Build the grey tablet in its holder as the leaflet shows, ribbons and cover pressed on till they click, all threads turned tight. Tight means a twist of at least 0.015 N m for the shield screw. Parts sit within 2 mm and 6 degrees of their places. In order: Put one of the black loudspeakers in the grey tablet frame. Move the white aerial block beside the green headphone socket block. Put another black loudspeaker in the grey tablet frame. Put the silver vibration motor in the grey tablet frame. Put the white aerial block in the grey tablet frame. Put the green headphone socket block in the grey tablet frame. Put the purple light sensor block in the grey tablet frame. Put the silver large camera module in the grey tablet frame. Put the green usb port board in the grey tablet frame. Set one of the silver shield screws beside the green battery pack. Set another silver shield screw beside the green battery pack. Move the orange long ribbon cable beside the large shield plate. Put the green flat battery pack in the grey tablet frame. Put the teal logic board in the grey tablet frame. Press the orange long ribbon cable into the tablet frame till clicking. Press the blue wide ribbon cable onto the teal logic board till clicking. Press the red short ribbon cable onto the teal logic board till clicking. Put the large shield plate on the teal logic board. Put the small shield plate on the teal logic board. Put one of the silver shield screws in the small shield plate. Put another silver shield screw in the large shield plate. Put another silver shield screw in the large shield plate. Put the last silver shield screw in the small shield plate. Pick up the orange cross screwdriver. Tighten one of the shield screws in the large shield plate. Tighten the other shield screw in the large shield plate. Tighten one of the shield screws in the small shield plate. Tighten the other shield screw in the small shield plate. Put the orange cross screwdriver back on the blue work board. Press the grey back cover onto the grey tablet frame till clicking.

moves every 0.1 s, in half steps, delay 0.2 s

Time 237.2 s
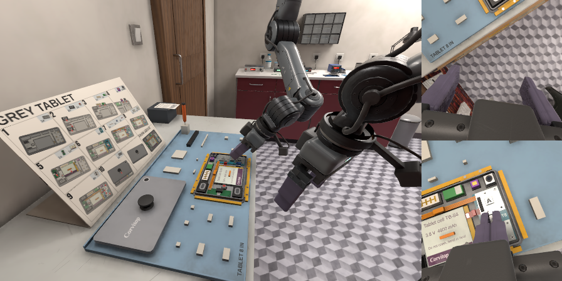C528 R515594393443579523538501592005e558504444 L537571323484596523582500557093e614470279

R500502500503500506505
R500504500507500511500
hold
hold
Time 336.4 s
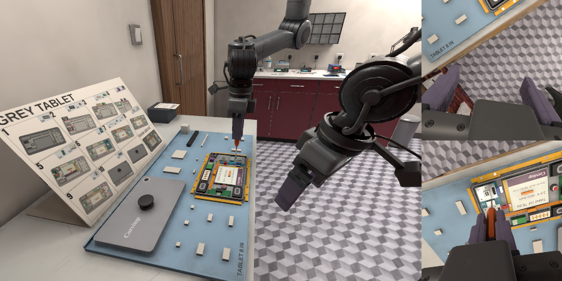C528 R517575392500600500477500403016e572503454 L537571323484596523582500557093e614470279

hold
hold
R500504500500508500500
R500508500500518500500
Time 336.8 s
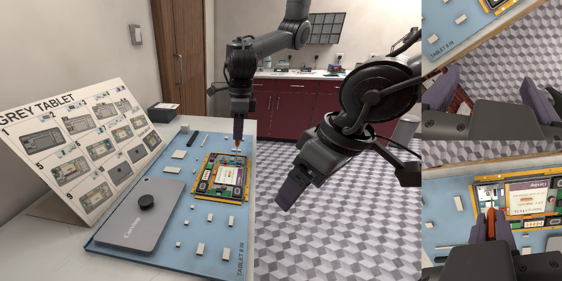C528 R517575392500600500486500401016e572503454 L537571323484596523582500557093e614470279

R500508500500530500500
R500506500500544500500
R502504500500566500500
R502504500500584500500
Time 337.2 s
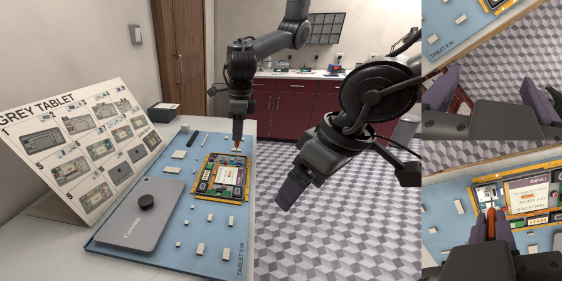C528 R517576392500600500473500404016e572503454 L537571323484596523582500557093e614470279

R502504500500592500500
R502504500500594500500
R502504500498594500500
R500504500498594500500
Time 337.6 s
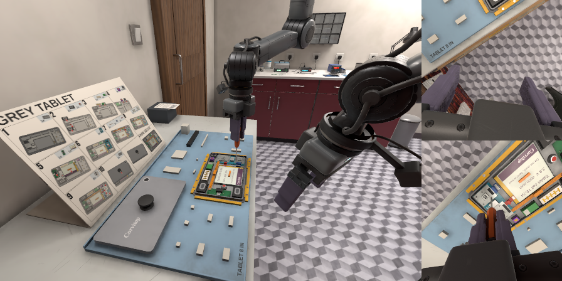C528 R517576392500600501424500435016e576502454 L537571323484596523582500557093e614470279

R500504498498594500500
R500504498500594500500
R500504498500594500500
R500504500498594500500
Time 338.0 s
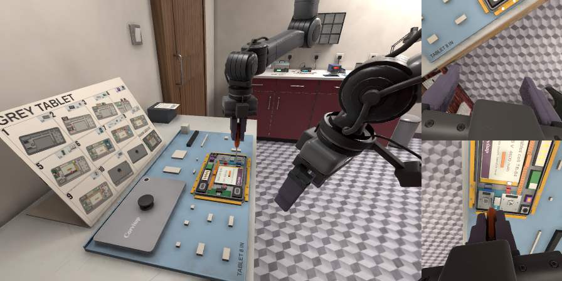C528 R517577392500600500400500500016e581502452 L537571323484596523582500557093e614470279

R502504500498594500500
R502504500500594500500
R500504498500594500500
R500504498500594500500
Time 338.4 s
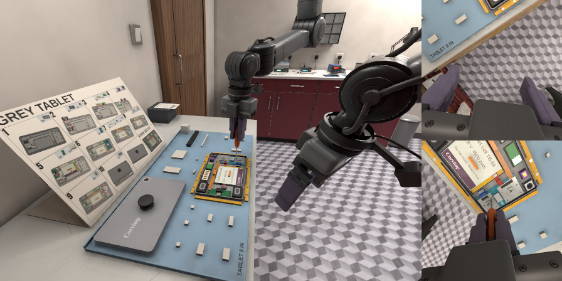C528 R517577392500600500425500566016e583502450 L537571323484596523582500557093e614470279

R502504498500594500500
R502504500498592500500
R502504500498594500500
R500504498498594500500e510502455
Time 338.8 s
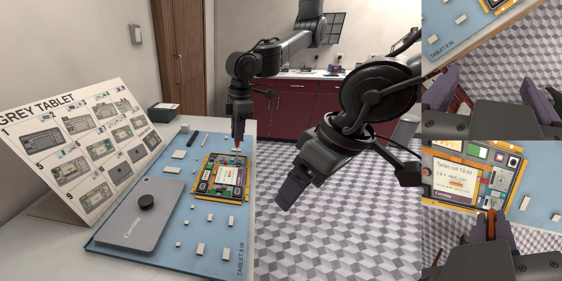C528 R517577392500600501486499599016e583502447 L537571323484596523582500557093e614470279

R500504498500594500500
R502504498500594500500
R502502498500594500500
R500502498498594500500
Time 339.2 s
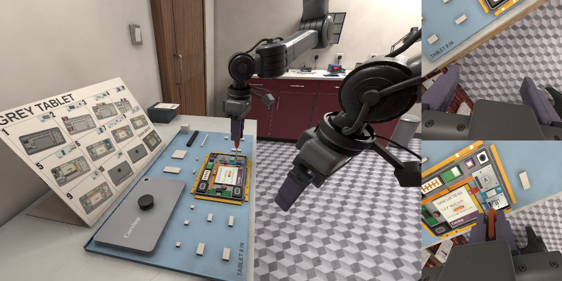C528 R517577392500600500554500584016e585503439 L537571323484596523582500557093e614470279

R500500498498592500500
R500500498500590500500
R500500498500580502500
R500500498500564502500e516486452
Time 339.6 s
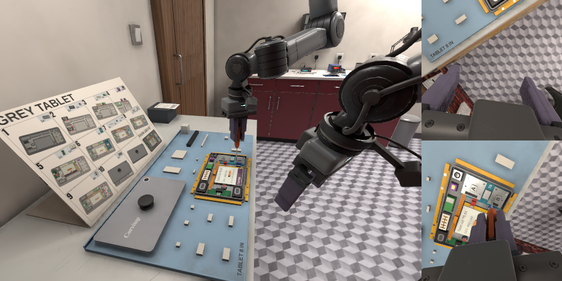C528 R517577392500600500596500529016e587502427 L537571323484596523582500557093e614470279

R500500500500536500500
R498500500498512500500
hold
hold
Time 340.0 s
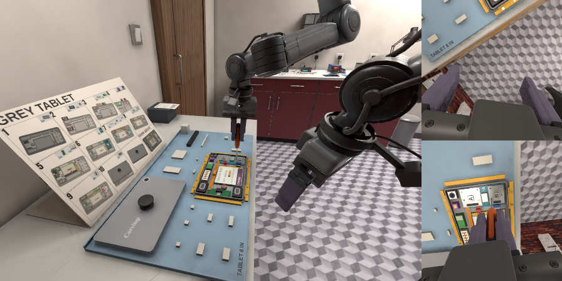C528 R517577392500600500599500483016e589500417 L537571323484596523582500557093e614470279

R500494498500480500500
R498488498500456500500
R498490500500426500500e480516568
R500498500500404500500e481514580
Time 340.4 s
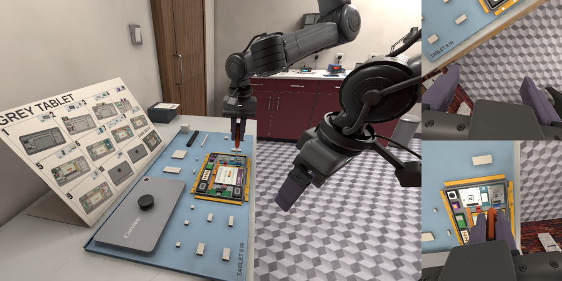C528 R517576391500600500599500488016e589500418 L537571323484596523582500557093e614470279

R500500502500394500500
R500500500498390500500
R500500498498390500500
R500500498500392500500
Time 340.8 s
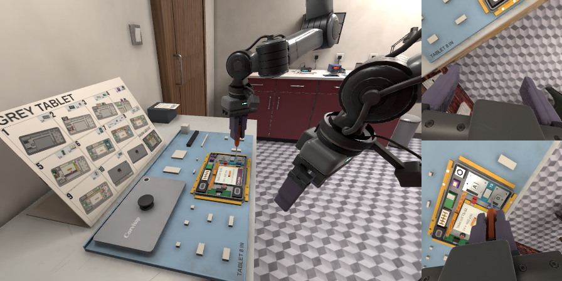C528 R517575392500600501585500552016e584503434 L537571323484596523582500557093e614470279

R500498500500392500500
R500498500500392498500
R502500498500392498500
R498500498498392500500
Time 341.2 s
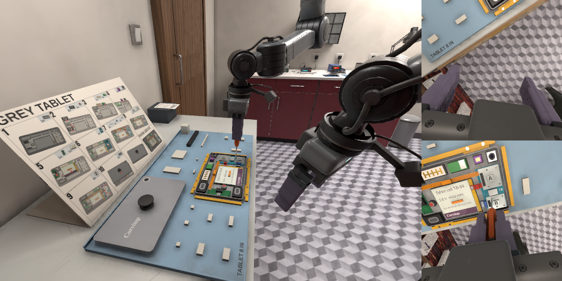C528 R517575391500600500517500598016e583503444 L537571323484596523582500557093e614470279

R498500500498392500500
R502500500500392500500
R500500500500392500500
R500500500500390500500
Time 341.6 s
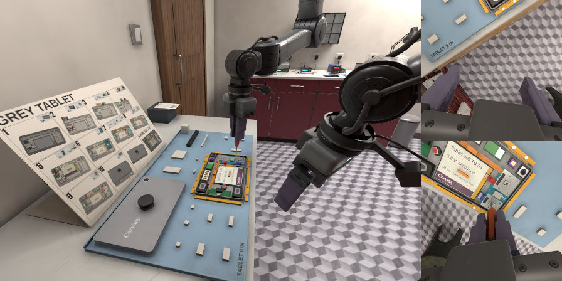C528 R517575391500600500439500579016e583502449 L537571323484596523582500557093e614470279

R502500500500390500500
R500500500500392500500
R500500500500392498500
R500500500500392498500
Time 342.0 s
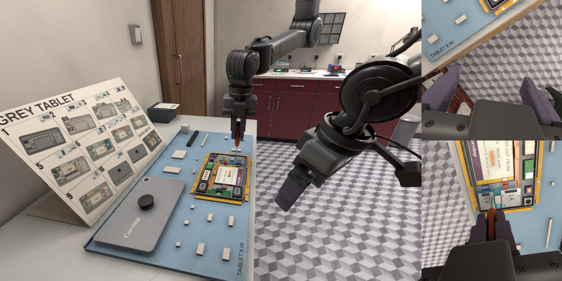C528 R517575391500600501400500507016e581502453 L537571323484596523582500557093e614470279

R500500500500392500500
R502500500500392500500
R500500502500390498500
R500500500500398498500e480504498
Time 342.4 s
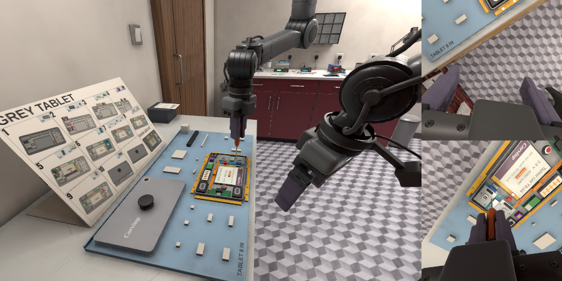C528 R517575391500600500428500431016e577502454 L537571323484596523582500557093e614470279

R500500500500438500500
hold
hold
hold
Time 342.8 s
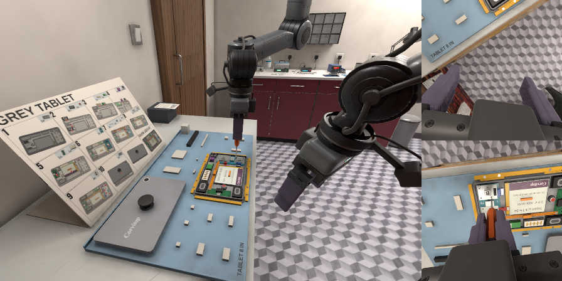C528 R517575392500600500488500401016e572503454 L537571323484596523582500557093e614470279

R500504498500508500500
R500508498500520500500
R500508500500532500500
R500506500500544500500
